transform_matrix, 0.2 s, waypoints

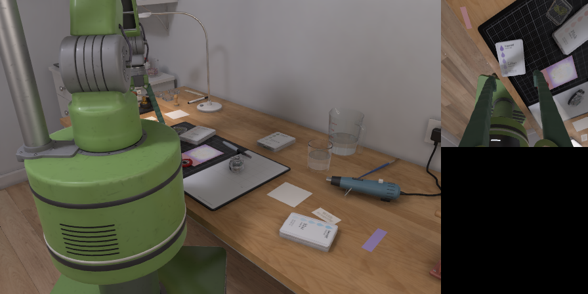R 470 31 845, -9 -4 -100, 41 -91 1, 116. Camera -719 -315 1385, 90 6 -44, 6 -100 -2
matrix: 0.908 0.410 -0.086 0.470 0.407 -0.912 -0.044 0.031 -0.097 0.005 -0.995 0.845; gripper: 0.116

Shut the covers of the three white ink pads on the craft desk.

matrix: 0.908 0.409 -0.092 0.483 0.406 -0.913 -0.045 0.032 -0.103 0.003 -0.995 0.885; gripper: 0.140
